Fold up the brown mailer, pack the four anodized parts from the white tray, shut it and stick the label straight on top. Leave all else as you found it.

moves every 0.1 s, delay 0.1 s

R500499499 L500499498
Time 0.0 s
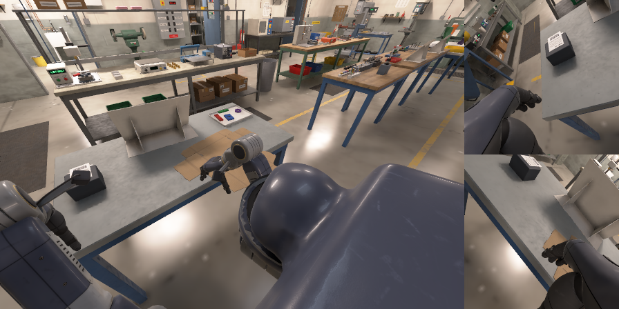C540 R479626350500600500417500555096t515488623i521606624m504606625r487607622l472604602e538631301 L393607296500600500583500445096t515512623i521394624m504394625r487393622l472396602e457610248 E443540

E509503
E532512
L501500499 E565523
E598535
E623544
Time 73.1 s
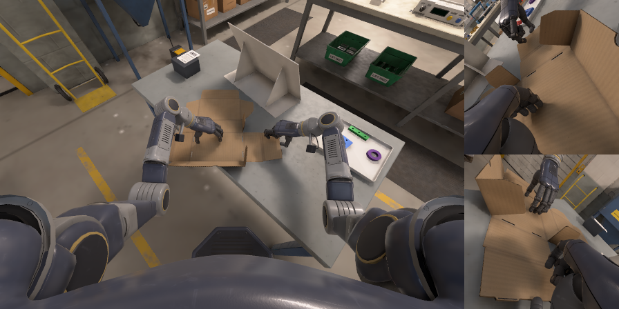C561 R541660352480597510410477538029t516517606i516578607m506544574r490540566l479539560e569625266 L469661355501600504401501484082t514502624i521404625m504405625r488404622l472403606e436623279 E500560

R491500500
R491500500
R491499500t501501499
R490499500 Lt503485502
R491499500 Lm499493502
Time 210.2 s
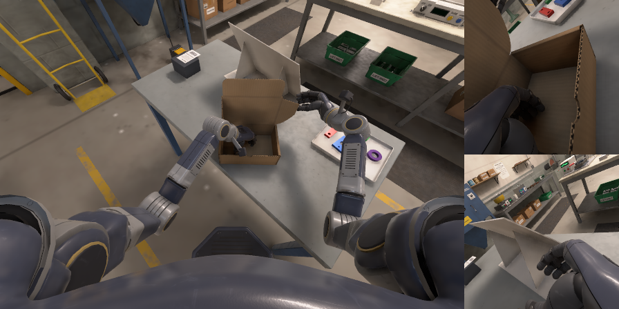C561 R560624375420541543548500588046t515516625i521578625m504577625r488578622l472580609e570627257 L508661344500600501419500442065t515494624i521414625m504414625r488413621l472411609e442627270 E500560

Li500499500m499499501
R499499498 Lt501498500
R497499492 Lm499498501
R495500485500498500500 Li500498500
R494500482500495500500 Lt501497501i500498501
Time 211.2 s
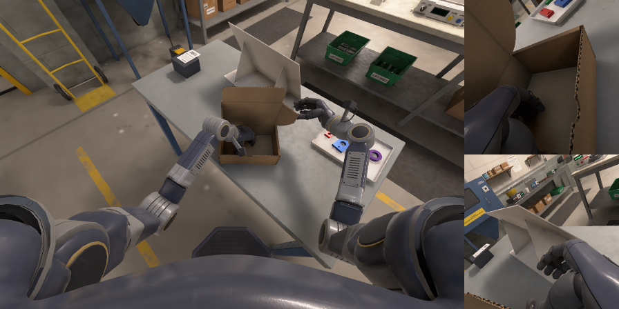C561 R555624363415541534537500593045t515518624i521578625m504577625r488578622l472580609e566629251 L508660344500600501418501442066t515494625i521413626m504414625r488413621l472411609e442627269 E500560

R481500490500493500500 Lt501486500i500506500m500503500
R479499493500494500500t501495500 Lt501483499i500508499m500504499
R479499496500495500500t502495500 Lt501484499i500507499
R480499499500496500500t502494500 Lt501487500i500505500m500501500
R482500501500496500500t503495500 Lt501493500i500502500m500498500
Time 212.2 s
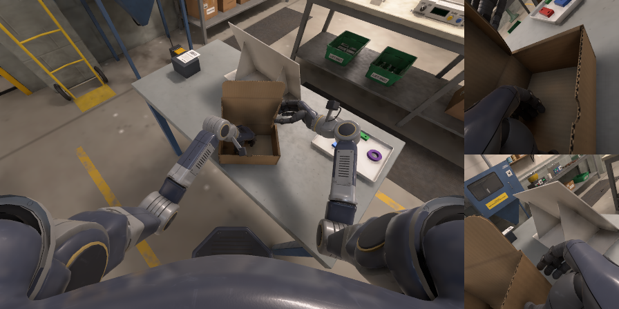C561 R538624359410541517519500598051t516512624i521578625m504577625r488578622l472580609e565629252 L508660344500600500419500442059t515490624i521417625m504415625r488413621l472411609e442627270 E500560

Rt500502501 Lt500501500m500499500
Rt500502500
R499500500500500500500t500504500i500496500m500496500r500496500l500496500 Li500497500
R497500501t499506500i500495500m500495500r500495500l500495500 Lm500499501
R495500501500499500500i500495500m500495500r500495500l500495500 Lt500502501
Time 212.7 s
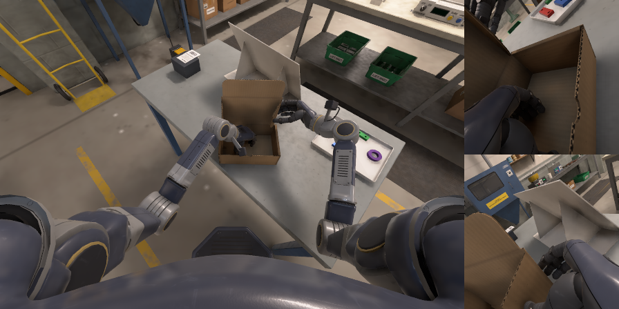C561 R538624359410540517519500598048t516514625i521577625m504577625r488577622l472579609e564629252 L508660344500600500419500442060t515490624i521417625m504415625r488413621l472411609e442627270 E500560

R495500501t499505500i500495500m500495500r500495500l500495500
R495500501500499500500t500506499i500496500m500495500r500495500l500495500
R494500501500499500500i500496500m500501500r500501500l500495500
R493500502500498500500t500506500i500495500m500502500r500501500l500495500
R493500502500498500500t500505500i500501500l500495500
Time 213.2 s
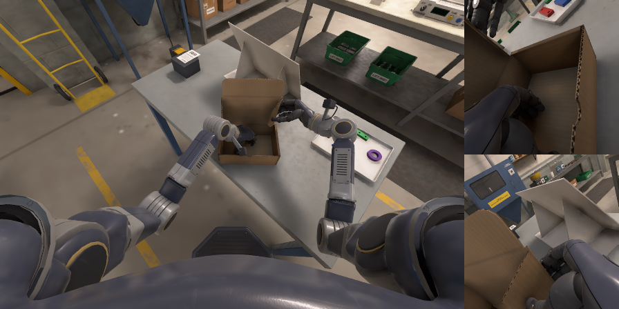C561 R536624360410540516517500599036t515520624i521569625m504571626r488572622l472570609e565629253 L508660344500600500419500442061t515491625i521414625m504416625r488413621l472411609e442627270 E500560

R494499503t501507499i500497499m500496499r500498500l500498500e506497504
R495499503500499500500
R497500503500498500500t501506498i500495499m500495499l500499500
R497500504t501505499r500498500l500498500
R497500504500498499500t500506499
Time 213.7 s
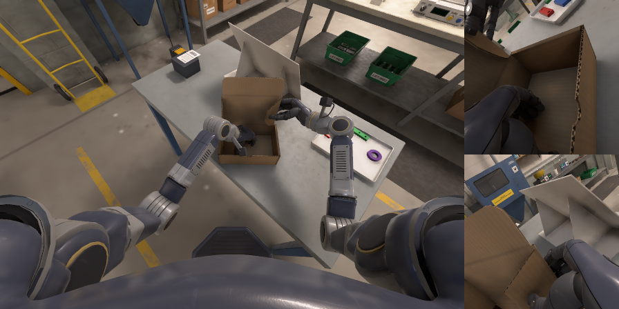C561 R533624361409540512513500599028t515525624i521567625m504568625r488571622l472566609e567628255 L508661344500600500419500442061t515491625i521414625m504415625r488413621l472411609e442627270 E500560

R497500503t500507499i500496500m500498500
R498500503500498500500r500498499l501499500
R498500503t500507499i500496499m500498500
Rt500508499i499495499m500497500l500499500
Rt500509498i499494499
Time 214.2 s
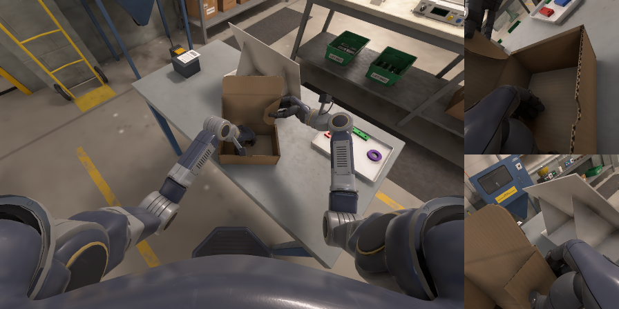C561 R533624363409541509510500599021t515528623i521564625m504565624r488568621l473564609e569627258 L508660344500600500419500442061t515491625i521414625m504415625r488413621l472411609e442627270 E500560

R499499500t501509498i500493499m500497500l500499500
Rt501510497i500492498m500496499
Rt501510497i500492498l500499500
Rt501510497i500492498m500497499l500499500
Rm500497500r500499500
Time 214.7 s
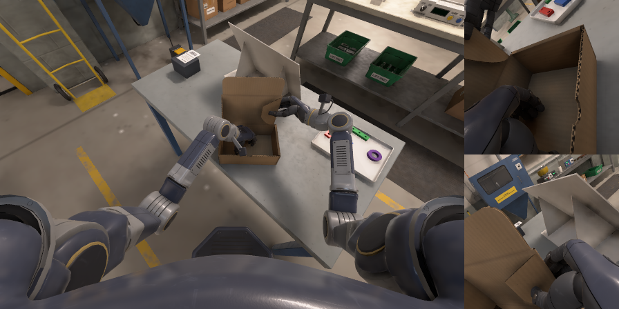C561 R533624363409541509510500599009t515536622i521559624m504560624r488568621l472563609e569627258 L508660344500600500419500442061t515491625i521414625m504415625r488413621l472411609e442627270 E500560

Rt500508498i500494498l500499500
Ri499494498m500498500l500499500
Rt501511496i499492497m500497499r500499500l500499500
Rt501512496i499491497m500496499l500498500
Rt501514495i500490496m500495498r500499500
Rt501515495i500489496r500499500
Rt502516494i499488496m501494498r500498500l500498500
Rt502517493i499487495
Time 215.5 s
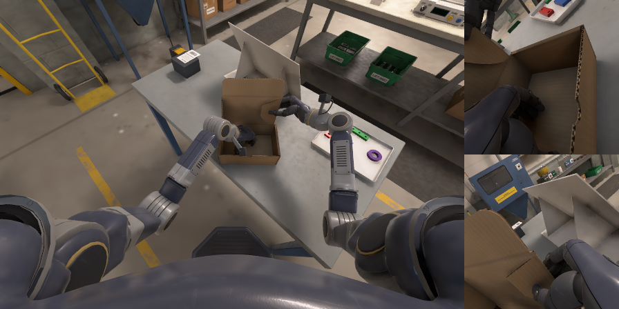C561 R533624363409541510510500599002t515539622i520556624m504557624r488565621l472559609e569627258 L508660344500600500419500442061t515491625i521414625m504415625r488413621l472411609e442627270 E500560

Rt502518493i499486495m500493497
Rm500493497r500498500l501498499
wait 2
Rt502521491i499485494m500492496r500498500
Rt503525489i499483493m500491496
Rt502521491i500485494m501492496r500498500
R498501500t503524489i500483493m501491496r500498499
Rt504527487i500481491m501490495r500497499l500499500
Rt503524489i500483492m500491495r500498500
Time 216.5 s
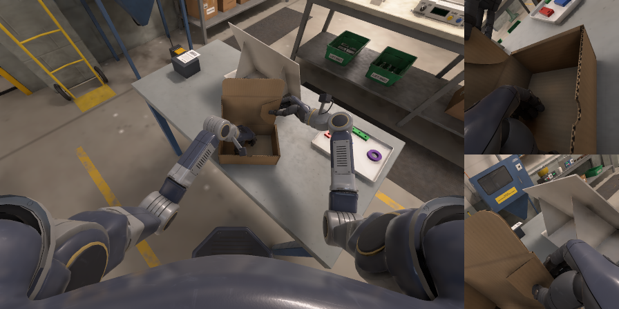C561 R533623364409540510510500599002t514539623i518555625m504556625r488560620l472558609e569627258 L508661344500600500419500442061t515491625i521414625m504415625r488413621l472411609e442627270 E500560

R498501499t504527487i502481491m501490495r500499500
Rt504529485r500498500l500499500
Rt501515494i499490496m500495498r500499500
R497500501t499500500i497499500m499500500r500501500l499500500
R498500501500501500500t499498500i498501500m499501500r500502500l500502500
R498500498t499498500i499503500m500503500r500504500l499503500
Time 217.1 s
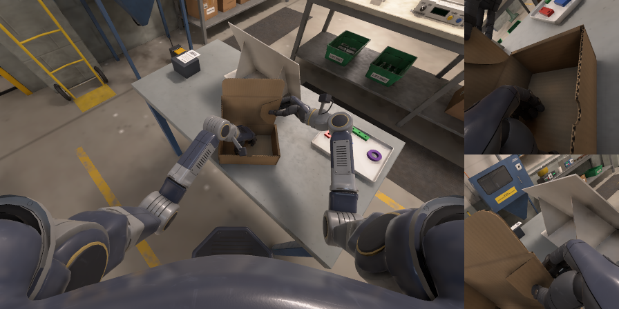C561 R533624364409541510511500599003t515538623i521555625m504556625r488558620l472558609e569627258 L508660344500600500419500442061t515491625i521414625m504416625r488413621l472411609e442627270 E500560

R499501497500502500500t499497500i499504500m500504500r500505500l500505500
R500500496500502500500t500492501i499509500m500508500r500508500l500508500
R501499496500502500500t500482501i500519499m500518500r500512501l500514500
R502500496500502500500t501477500i501518499r500515501l499513501
R503500496500502500500t502480499i501511500r500509501l501512500
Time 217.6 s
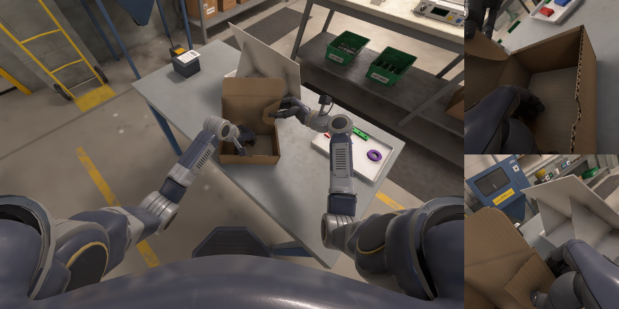C561 R533624362409540512514500599026t514527624i519568625m504568625r488569621l472569609e568628256 L508660344500600500419500442061t515491625i521414625m504415625r488413621l472411609e442627270 E500560

R503499495500502500500t502487498i501503500r500504500
R503499495500502500500t501493499r500501500
R504500496t500498500i501499500
R505500497500502499500t500502501
R506500497t500508501
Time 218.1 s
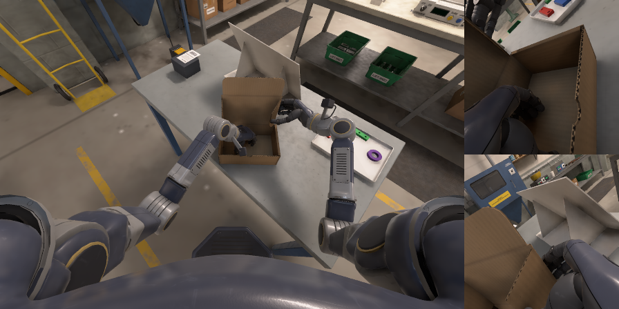C561 R535624360410540515517500599057t516506623i521578625m504578625r488578621l473580609e566629253 L508660344500600500419500442061t515491625i521414625m504415625r488413621l472411609e442627270 E500560

R506500496500502500500t499509501
R508500496500502500500
R509500496500502500500
R510499497500502500500t500502500
R509500498500502500500t501506500i500497500m500498500
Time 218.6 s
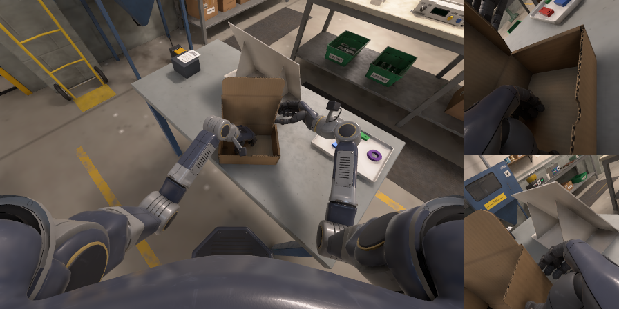C561 R540624358411541519521500598048t515515624i521578625m504578625r488578621l473580609e564630251 L508660344500600500419500442061t515491625i521414625m504415625r488413621l472411609e442627270 E500560

R508500499500502500500t500501500i500500501m500500501
R507500499500502500500i500501500
R506500499m500501500
R506500500500501500500
R508499501500501500500
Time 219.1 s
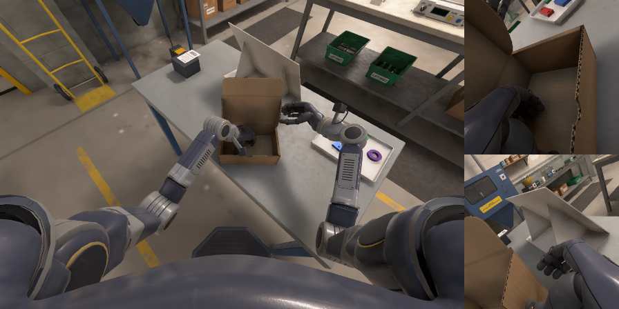C561 R544624358411541522524500597046t515516624i521578625m504578626r488578621l473580609e564630250 L508660344500600500419500442061t515491625i521414625m504415625r488413621l472411609e442627270 E500560

R513499501500501500500
R520500502
R519499503
R510499501
R502499500
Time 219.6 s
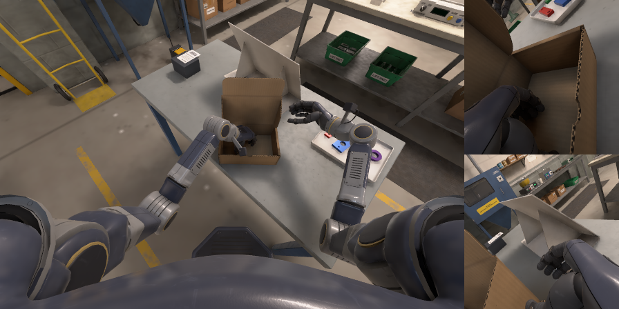C561 R552624359412540523525500597047t515516624i521578625m504578625r488578621l473580609e567629252 L508660344500600500419500442061t515491625i521414625m504416625r488413621l472411609e442627270 E500560

hold
hold
R508499499502496493500t500492500i500508500m500508500r500508500l500508500 L498502497t500503500i500498501m500496501r500498501l500498499
R519499497503492487500 L497492496t500511500i500492501m500489501r500492501l500493497
R526499497503490485500e527488512 L497473493501498498500t500518499i500484500m500482501r500487500l500487495
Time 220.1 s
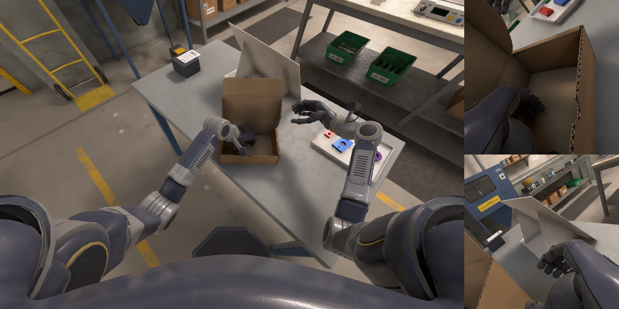C561 R556624359414546520521497598055t515512624i521582625m504582625r488583622l473586610e569628253 L508660344499600500419499442065t515493625i521412626m504413626r488411622l473411609e443627270 E500560

R529499496503490484500 L496455489502495498500t500517498i500484498m500483499r500484499
R531499495503490484500 L491452482502493497500m500490499
R532501495503489484500 L484456477503491497500l499493497
R532502496503489485500 L476463474503488496500
R532502497502490485500 L470467474503487496500
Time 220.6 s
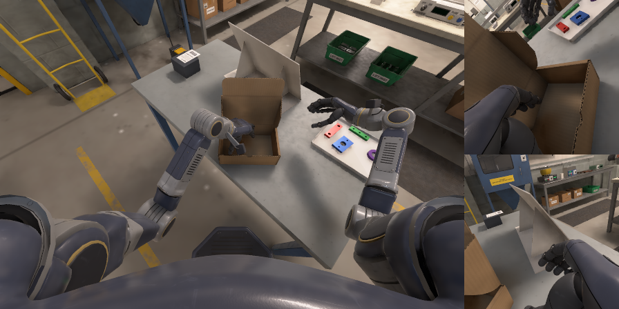C561 R573625356428569508499488599062t515508624i521586625m504586625r488586621l473589609e582621259 L503638335504600505426506433096t515512623i521396625m504394625r488394621l472398603e441628265 E500560

R532502496503490484500 L470462482503492497500
R533503496503490484500 L472455492502498498500
R533505497503490484500 L469454498502501498500l500501501
R532505497503490484500 L462461501503501497500
R531504496503490484500e518482505 L454477503504502496500l501500500
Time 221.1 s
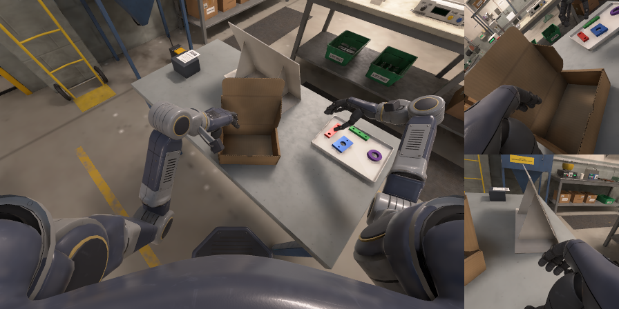C561 R592628354450587500477487596062t515508624i521586625m504586625r488586621l473589609e593612264 L487616330510599511434515427096t515512623i521397625m504394625r488394621l472396602e439629263 E500560

R530503495503490485500e517481504 L448495504505503494500l500499500
R530504495503490485500 L450515505506503494500
R529506496503490484500 L455529507507503494500
R528507497503490484500 L462535508506503495500
R526507497503490484500 L468534508505502495500
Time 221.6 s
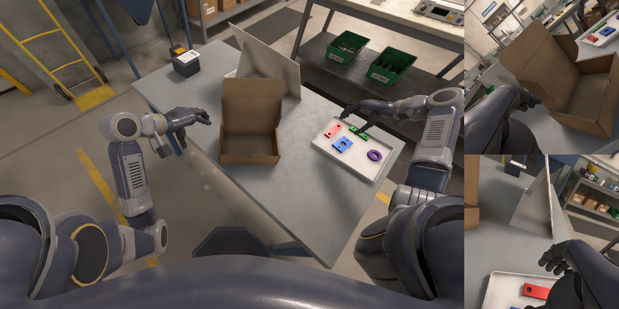C561 R611632353477597498455492589062t515508624i521586625m504586625r488586621l473589609e601603266 L463621334521595521432530433096t515512623i521396625m504394625r488394621l472396602e437631253 E500560

R521508497503490484500 L475528506504501496500
R515508497502491486500 L481519504503501497500
R508504498502495491500 L489509502
R502500499501498496500 L496503500501500500500
hold
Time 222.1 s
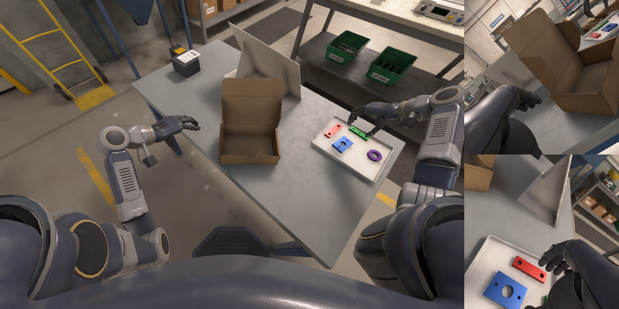C561 R621636352500600500442500582062t515508624i521586625m504586625r488586621l473589609e603600266 L453632337528593525433538436096t515512623i521396625m504394625r488394621l472395602e439632246 E500560

hold
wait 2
L499499499
L498499498
L498499498
hold
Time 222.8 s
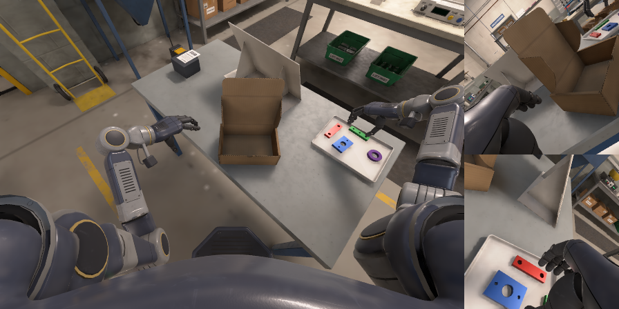C561 R620636352500600500442500581062t515508624i521586625m504586625r488586621l473589609e603600267 L453632336527593526433538436096t515512623i521396625m504394625r488394621l472395602e439632246 E500560

hold
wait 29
R495517495
R491536493
R490545492
R491542494
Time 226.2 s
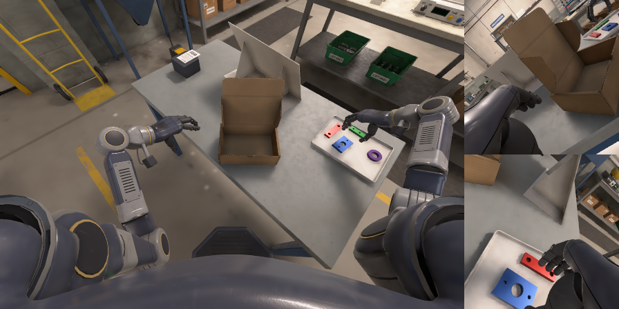C561 R618646350500600500442500581062t515508624i521586625m504586625r488586621l473589609e601604265 L453632336527593526433537436096t515512623i521396625m504394625r488394621l472395602e439632246 E500560

R495532496
R498519498e498503499
R499512499
R499508499
R498504499
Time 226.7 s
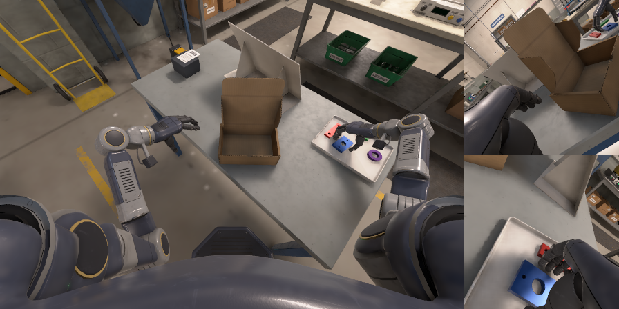C561 R617660349500600500442500581062t515508624i521586625m504586625r488586621l473589609e597608263 L453632336527593526433537436096t515512623i521396625m504394625r488394621l472395602e439632246 E500560

hold
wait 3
Rt500507500i500494500m500495500r500495500l500496500
hold
Ri500495500r500495500l499496500
Rt500499500i500495500m500495500r500495500l499496500
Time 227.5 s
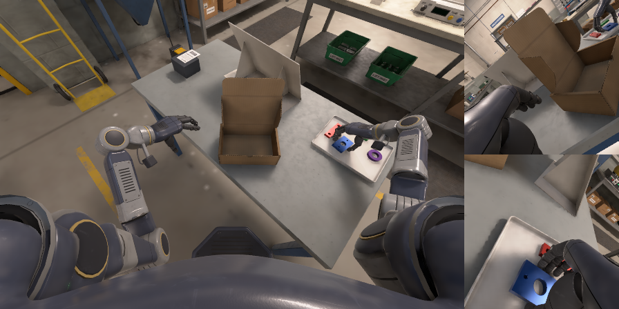C561 R616660349500600500442500581054t515513624i521581625m504582625r488582621l473585609e597609263 L453632336527593526433537436096t515512623i521396625m504394625r488394621l472395602e439632246 E500560

R500500499i500495500r500495500l500496500
Ri500500501m500495500r500495500l500496500
Ri500501500m500495500r500495500l500496500
Rm500495500r500495500l500496500
Rt500505500i500497500m501500500r500499500l500495500
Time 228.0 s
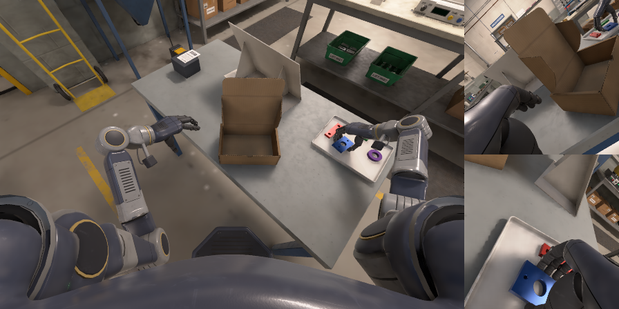C561 R617660349500600500442500581051t515511624i521578626m504576625r488575622l473578609e597608263 L453632336527593526433538436096t515512623i521396625m504394625r488394621l472395602e439632246 E500560

Rt500515499i500492500m500500499r500499500
Rt501523497i499488498m500498499r500498500
Rt501522496i499488498m500494499r500497499
Rt500522496i499486498m500491499r500496499l500498500
Ri500486498
